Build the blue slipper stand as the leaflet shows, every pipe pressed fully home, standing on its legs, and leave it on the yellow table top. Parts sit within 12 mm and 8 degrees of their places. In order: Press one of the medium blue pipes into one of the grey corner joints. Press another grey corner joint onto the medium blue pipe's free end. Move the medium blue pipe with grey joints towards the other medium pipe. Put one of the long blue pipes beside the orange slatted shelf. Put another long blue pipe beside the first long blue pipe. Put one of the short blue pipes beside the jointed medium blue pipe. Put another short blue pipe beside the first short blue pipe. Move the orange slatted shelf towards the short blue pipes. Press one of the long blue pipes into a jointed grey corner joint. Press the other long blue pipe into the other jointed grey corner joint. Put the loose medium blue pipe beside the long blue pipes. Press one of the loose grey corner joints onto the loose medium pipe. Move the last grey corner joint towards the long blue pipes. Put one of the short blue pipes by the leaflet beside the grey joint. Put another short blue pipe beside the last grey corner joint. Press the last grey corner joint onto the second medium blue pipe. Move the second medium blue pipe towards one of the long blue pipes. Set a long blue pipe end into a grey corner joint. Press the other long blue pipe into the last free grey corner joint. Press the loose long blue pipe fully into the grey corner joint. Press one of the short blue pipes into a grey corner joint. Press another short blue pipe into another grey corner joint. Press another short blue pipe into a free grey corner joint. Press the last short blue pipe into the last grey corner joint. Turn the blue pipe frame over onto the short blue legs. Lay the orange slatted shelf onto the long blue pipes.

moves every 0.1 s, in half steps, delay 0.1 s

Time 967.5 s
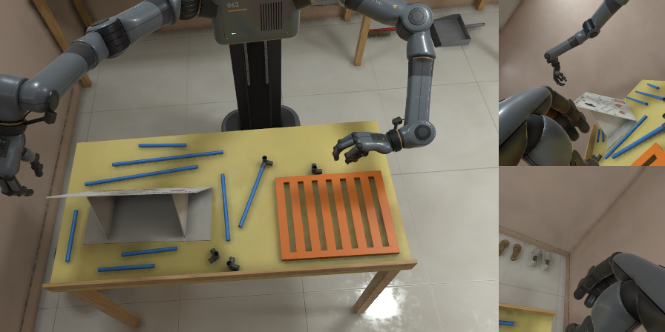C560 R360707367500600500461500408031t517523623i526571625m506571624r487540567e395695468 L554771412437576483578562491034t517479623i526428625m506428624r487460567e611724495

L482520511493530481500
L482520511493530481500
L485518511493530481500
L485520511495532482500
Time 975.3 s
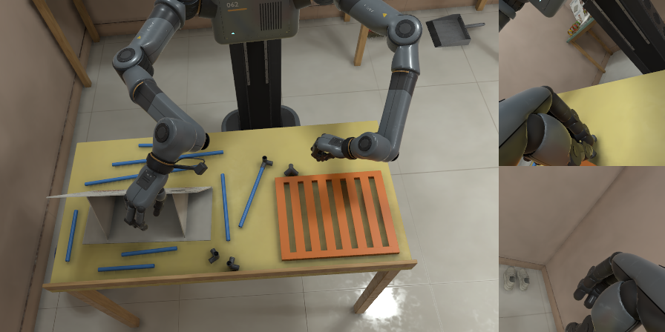C560 R426730350481596480439473425029t517524623i526570625m506569624r487540567e409713457 L543792425475597499576519437000t516459623i524448625m506449624r487460561e601720482

L499500501500502500500t500502500i500499500m500497500
L496500502500506497500t500510501i501490501m500488501r500500503
L494502500498512493500t500518500i501484501m500482501r500500506
L494504500497518492500t500517500i502483500m500483500
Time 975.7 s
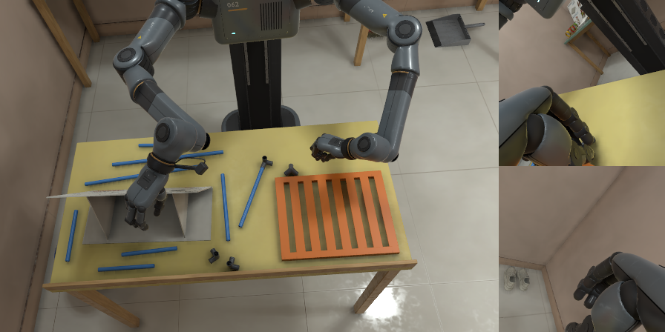C560 R426730350481596480439473425029t517524623i526570625m506569624r487540567e409713457 L542792425477597500573517434012t516468624i525440625m506439625r487460563e600720481

L493506502498522490500i501488499m500489500
L493506502498526487500
L490506502498530487500
L490506502496530486500
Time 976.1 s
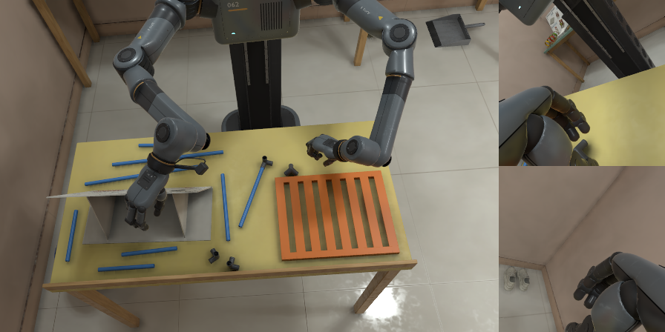C560 R426730350481596480439473425029t517524623i526570625m506569624r487540567e409713457 L541793426485599501560510421034t516478623i526428624m506428625r487460566e595719476

L490508502496530486500
L490506502496528486500
L492506503498526487500
L493506502497524489500
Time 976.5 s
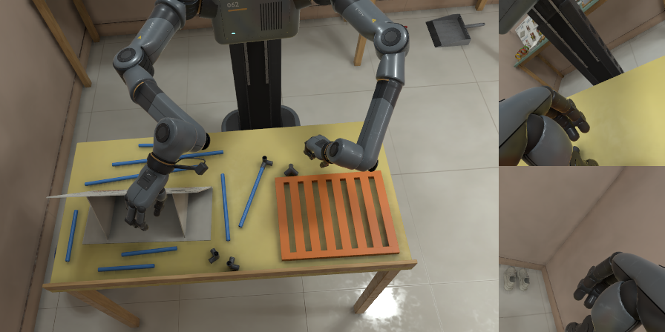C560 R426730350481596480439473425029t517524623i526570625m506569624r487540567e409713457 L539795426495600501543503410034t516479623i526428624m506428625r487460566e589718471

L493504502498518493500
L496502502500512494500
L499502501500506497500
hold
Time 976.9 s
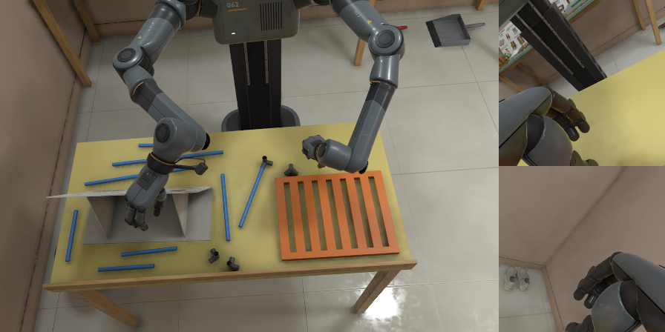C560 R426730350481596480439473425029t517524623i526570625m506569624r487540567e409713457 L539796426500600500533500406034t516479623i526428624m506428625r487460566e586717469

hold
hold
L497500500
L489502501497500506500
L470506500495500514500
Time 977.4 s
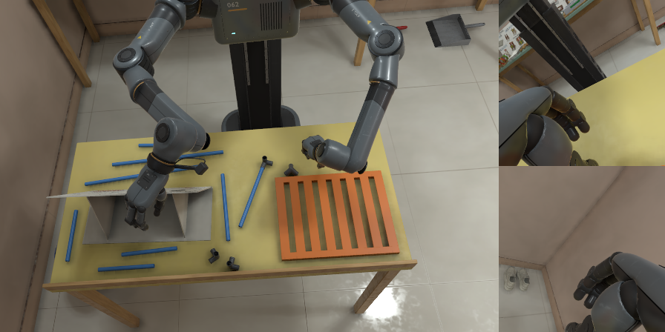C560 R426730350481596480439473425029t517524623i526570625m506569624r487540567e409713457 L537796426498600500533500406034t516479623i526428624m506428625r487460566e586718469

L452510500493498523500e501508501
L432510501489498530500
L415506499485496538500
L402500498484492545500e509526511
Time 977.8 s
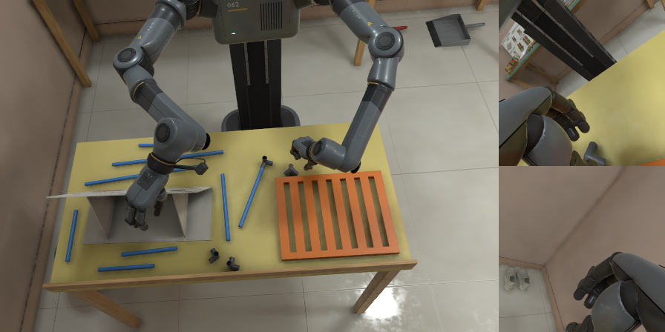C560 R426730350481596480439473425029t517524623i526570625m506569624r487540567e409713457 L523798426477597492535501406034t516479623i526428624m506428625r487460566e586721470

L392490495480488552500e512528513
L386476489478484555500e512530513
L383462484478478558500e512534516
L388448475478470558500e514538520
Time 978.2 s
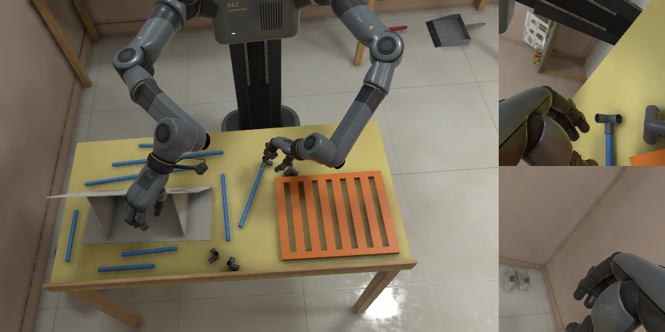C560 R426730350481596480439473425029t517524623i526570625m506569624r487540567e409713457 L497793423444579474545503411034t516479623i526428624m506428625r487460566e588727472

L400436467476462557500e516542525
L420430461479456554500e517544529
L444428455481450548500e516544530
L467432449487444539500e516546533
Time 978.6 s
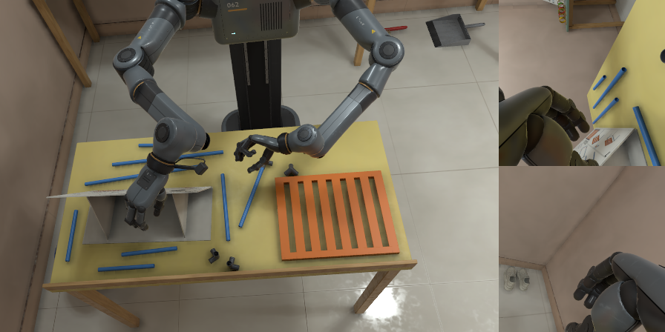C560 R426730350481596480439473425029t517524623i526570625m506569624r487540567e409713457 L479777414433549445568512428034t516479623i526428624m506428625r487460566e591736477

L491440447493442532500e515546535
L511456451500442524500e514548539
L530472460504442514500e512546540
L544490472512444505500e512542540
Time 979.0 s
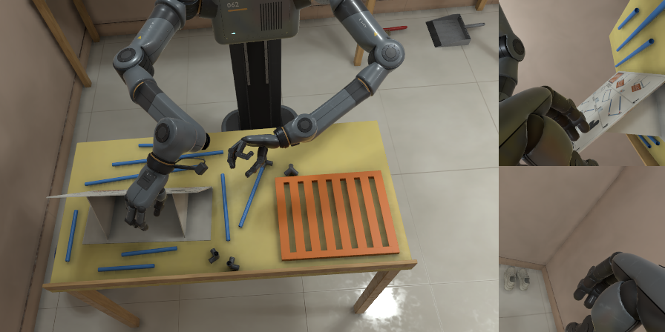C560 R426730350481596480439473425029t517524623i526570625m506569624r487540567e409713457 L481767402455539420589525462034t516479623i526428624m506428625r487460566e594744484

L553508486518450498500e511542542
L557522500522456490500e508540542
L556532515525464484500e507536541
L553536528527472481500e506532538
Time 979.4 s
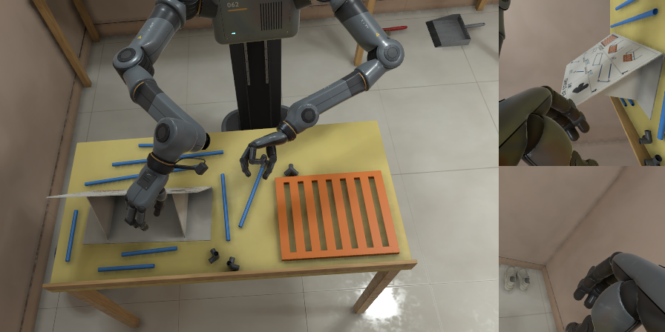C560 R426730350481596480439473425029t517524623i526570625m506569624r487540567e409713457 L494771402484554417597523496034t516479623i526428624m506428625r487460566e596751492

L549538541529478480500e506528535
L545538548529484480500e505522534
L540534552527490481500e505518531
L533530551524496482500e504516525
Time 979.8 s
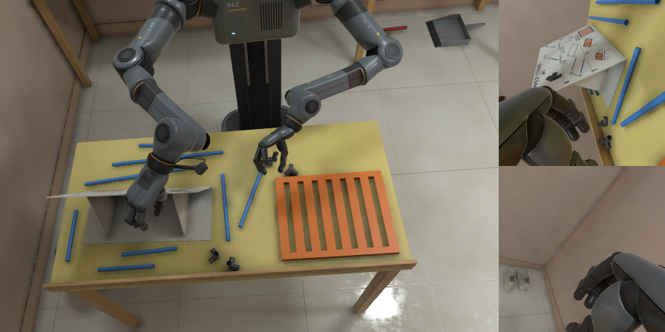C560 R426730350481596480439473425029t517524623i526570625m506569624r487540567e409713457 L504780412502571429599508511034t516479623i526428624m506428625r487460566e597756500

L527524548523498483500e503514521
L524520543519500485500e501510517
L518514534515500489500e502506513
L511508523509500492500e500504508
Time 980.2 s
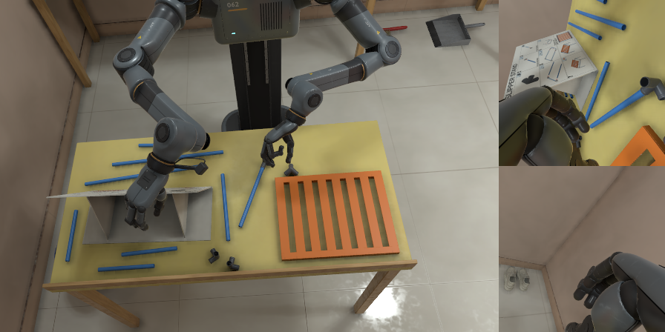C560 R426730350481596480439473425029t517524623i526570625m506569624r487540567e409713457 L509785421510579439599496511034t516479623i526428624m506428625r487460566e598759504

L506504514507500495500e499502504
Le500502500
hold
hold
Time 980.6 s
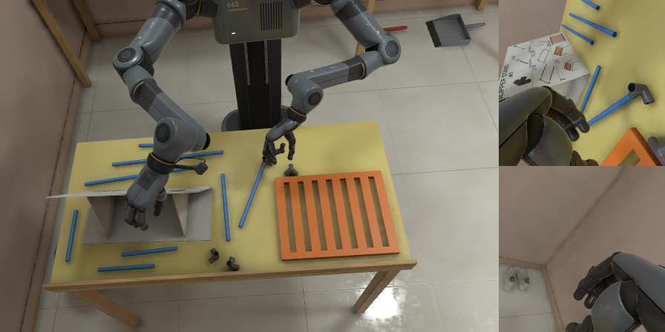C560 R426730350481596480439473425029t517524623i526570625m506569624r487540567e409713457 L510785423511581442599494511034t516479623i526428624m506428625r487460566e598759505

hold
L506506505501502501500i500499500m500501500
L511516512503504503500t501496500i500501500m500503499
L521534524507508504500t501498500m500501500
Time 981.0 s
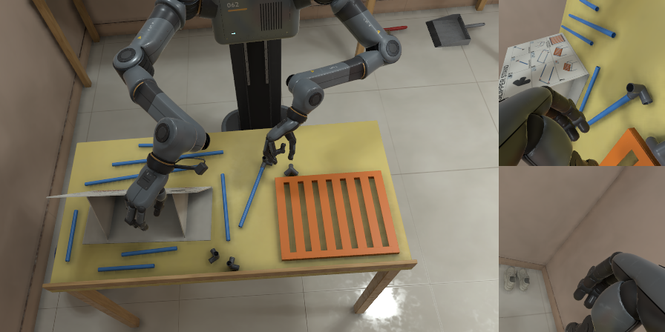C560 R426730350481596480439473425029t517524623i526570625m506569624r487540567e409713457 L511787424510581443599495509033t516478623i526428624m506429625r487460566e599759506

L529546534512512505500t501496500i500502500m500502500
L532552539515514508500t500501500m500499500
L530550538515512508500
L524538527510508504500m500499500
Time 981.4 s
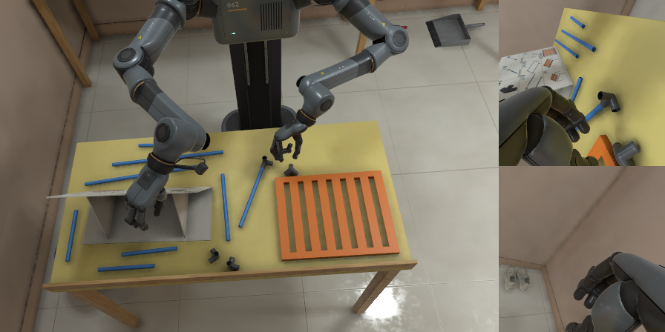C560 R426730350481596480439473425029t517524623i526570625m506569624r487540567e409713457 L517798432501587450600499500031t517477623i526429624m506429624r487460566e606754514

L515524516507506501500
L506512508
hold
hold
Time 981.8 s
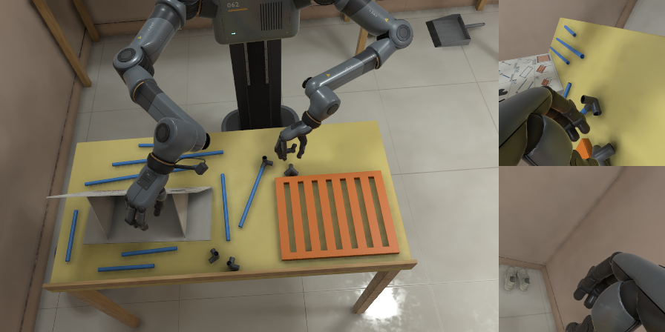C560 R426730350481596480439473425029t517524623i526570625m506569624r487540567e409713457 L519801435499588453600500497032t517477623i526429624m506429624r487460566e608752515

hold
L500504497
L500510497
L500516494500502500500
L500522494
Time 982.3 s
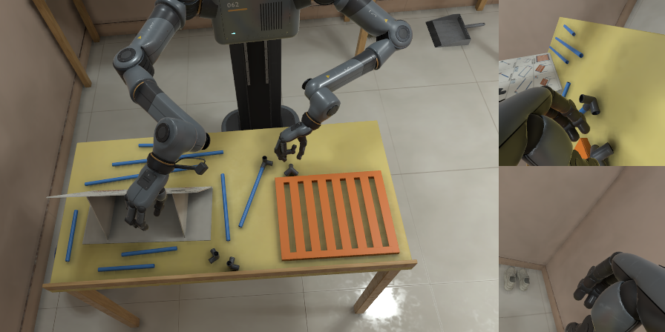C560 R426730350481596480439473425029t517524623i526570625m506569624r487540567e409713457 L519803434499588453600500497032t517477623i526429624m506429624r487460566e607753515

L500522494
L501522493
L501518493
L500516494
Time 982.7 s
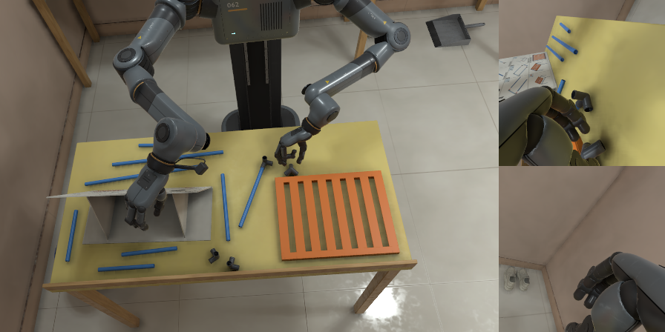C560 R426730350481596480439473425029t517524623i526570625m506569624r487540567e409713457 L519808432499588453600499496032t517477623i526429624m506429624r487460566e606755514

L500516494
L500516494
L500514494
L500512494
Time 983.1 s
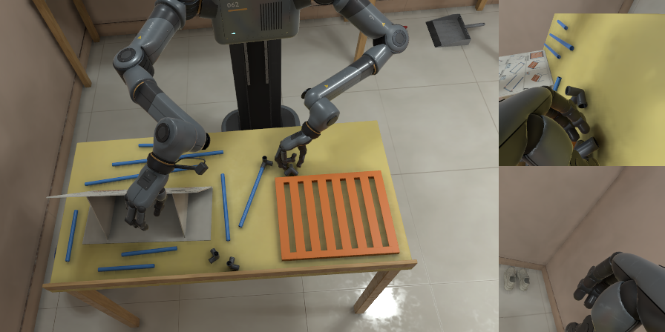C560 R426730350481596480439473425029t517524623i526570625m506569624r487540567e409713457 L519811431499588453600500496032t517477623i526429624m506429624r487460566e605756513

L500510494
L498508496
L500506497
hold
